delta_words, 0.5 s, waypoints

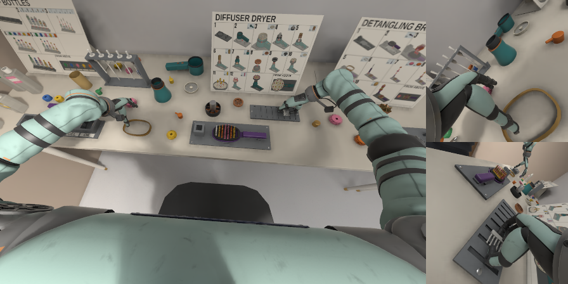R 334 555 393, 0 100 0, -100 0 10, 15, tips 14 19 91, 14 57 91, 6 37 59. L -353 505 353, 0 100 -2, -8 -2 -100, 81, tips 13 10 103, 18 -89 104, 3 -89 105. Base. Camera 561, -1 91 41, 100 1 0

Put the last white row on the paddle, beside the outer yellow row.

R up 8 close 15t501504499i501495499m500500496 L right 0 B500500500
